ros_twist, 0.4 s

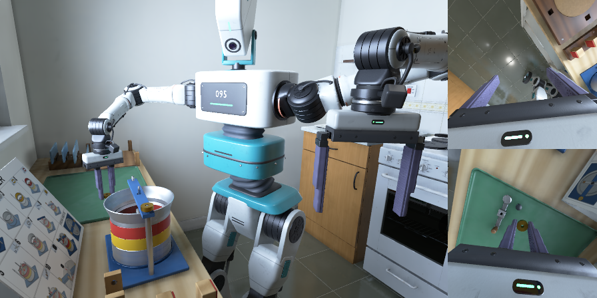R 387 -368 68, 1 0 -100, 100 -5 1, 29. L 270 470 274, 0 0 -100, 64 -77 0, 128. Base. Camera 750 609 484, -69 -68 -24, -70 71 1

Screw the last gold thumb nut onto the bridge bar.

right_twist: {linear: {x: 0.013, y: 0.177, z: 0.162}, angular: {x: -0.01, y: 0.00, z: 1.59}}
right_gripper: {position: 0.023}
left_twist: {linear: {x: 0.000, y: 0.000, z: 0.000}, angular: {x: 0.00, y: 0.00, z: 0.00}}
left_gripper: {position: 0.128}
cmd_vel: {linear: {x: 0.000, y: 0.000}, angular: {z: 0.000}}
